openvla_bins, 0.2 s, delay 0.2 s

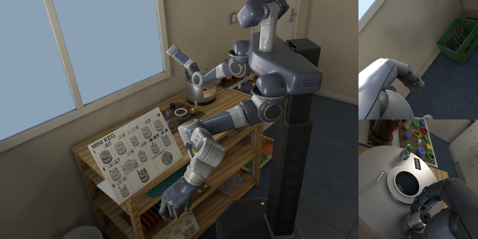R 89 -282 1953, 9 85 52, 97 -20 16, 28, tips 16 24 124, 24 68 125, 6 67 125, -10 42 56, -22 41 51. L -5 291 909, 9 85 52, 93 -26 27, 45, tips 15 -17 124, 24 -76 126, 7 -77 125, -10 -40 66, -21 -39 60. Base. Camera 979, -8 -85 -52

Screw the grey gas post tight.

128 128 129 127 123 125 85 128 123 129 128 132 129 128 132 129 128 127 128 128 127 128 128 128 128 128 128 128 118 128 128 128 128 128 128 128 128 128 128 128 128 128 128 128 128 128 128
